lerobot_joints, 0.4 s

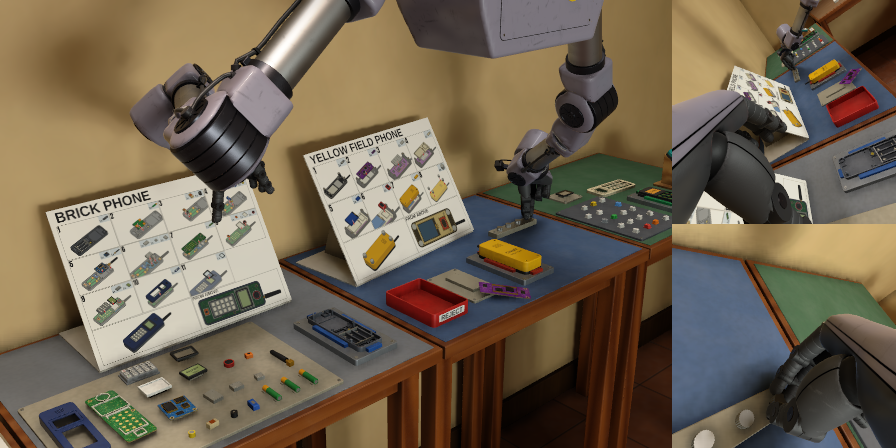R joints 3 24 47 -14 -29 68, 385 -581 32, 0 0 -100, 59 -81 0, 6, tips 15 35 124, 21 56 125, 5 55 125, -12 43 56, -28 40 51. L joints -18 53 125 90 -68 -58, 320 281 293, 0 -17 -98, -18 97 -17, 96, tips 15 12 123, 26 -105 124, 5 -106 125, -16 -106 122, -40 -102 103. Torso joints 736. Base. Camera -834 987 767, 73 -58 -36, -63 -78 -3
{"right_j1.pos": 3.1, "right_j2.pos": 23.6, "right_j3.pos": 46.8, "right_j4.pos": -14.0, "right_j5.pos": -29.4, "right_j6.pos": 68.1, "right_grip.pos": 6, "right_thumb_x.pos": 14.5, "right_thumb_y.pos": 34.5, "right_thumb_z.pos": 123.9, "right_index_x.pos": 21.2, "right_index_y.pos": 55.8, "right_index_z.pos": 124.6, "right_middle_x.pos": 5.0, "right_middle_y.pos": 55.1, "right_middle_z.pos": 124.5, "right_ring_x.pos": -11.8, "right_ring_y.pos": 43.3, "right_ring_z.pos": 55.6, "right_little_x.pos": -27.7, "right_little_y.pos": 40.0, "right_little_z.pos": 50.6, "left_j1.pos": -17.7, "left_j2.pos": 53.2, "left_j3.pos": 124.9, "left_j4.pos": 89.6, "left_j5.pos": -68.3, "left_j6.pos": -58.2, "left_grip.pos": 100, "left_thumb_x.pos": 15.0, "left_thumb_y.pos": 12.0, "left_thumb_z.pos": 123.1, "left_index_x.pos": 25.9, "left_index_y.pos": -105.5, "left_index_z.pos": 124.4, "left_middle_x.pos": 5.0, "left_middle_y.pos": -106.2, "left_middle_z.pos": 125.3, "left_ring_x.pos": -16.1, "left_ring_y.pos": -106.3, "left_ring_z.pos": 121.7, "left_little_x.pos": -39.7, "left_little_y.pos": -102.0, "left_little_z.pos": 103.2, "t1.pos": 735.9, "forward.pos": 0.0, "left.pos": 0.0, "turn_left.pos": 0.0}

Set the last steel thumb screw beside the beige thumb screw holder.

{"right_j1.pos": 3.4, "right_j2.pos": 23.4, "right_j3.pos": 45.5, "right_j4.pos": -15.5, "right_j5.pos": -28.3, "right_j6.pos": 69.8, "right_grip.pos": 0, "right_thumb_x.pos": 14.5, "right_thumb_y.pos": 43.6, "right_thumb_z.pos": 120.9, "right_index_x.pos": 21.2, "right_index_y.pos": 52.8, "right_index_z.pos": 124.5, "right_middle_x.pos": 5.0, "right_middle_y.pos": 48.1, "right_middle_z.pos": 121.6, "right_ring_x.pos": -11.6, "right_ring_y.pos": 43.3, "right_ring_z.pos": 55.6, "right_little_x.pos": -27.5, "right_little_y.pos": 40.0, "right_little_z.pos": 50.6, "left_j1.pos": -17.7, "left_j2.pos": 53.2, "left_j3.pos": 124.9, "left_j4.pos": 89.6, "left_j5.pos": -68.3, "left_j6.pos": -58.2, "left_grip.pos": 100, "left_thumb_x.pos": 15.0, "left_thumb_y.pos": 12.0, "left_thumb_z.pos": 123.1, "left_index_x.pos": 25.9, "left_index_y.pos": -105.4, "left_index_z.pos": 124.4, "left_middle_x.pos": 5.0, "left_middle_y.pos": -106.2, "left_middle_z.pos": 125.3, "left_ring_x.pos": -16.1, "left_ring_y.pos": -106.3, "left_ring_z.pos": 121.7, "left_little_x.pos": -39.7, "left_little_y.pos": -102.0, "left_little_z.pos": 103.2, "t1.pos": 735.9, "forward.pos": 0.0, "left.pos": 0.0, "turn_left.pos": 0.0}
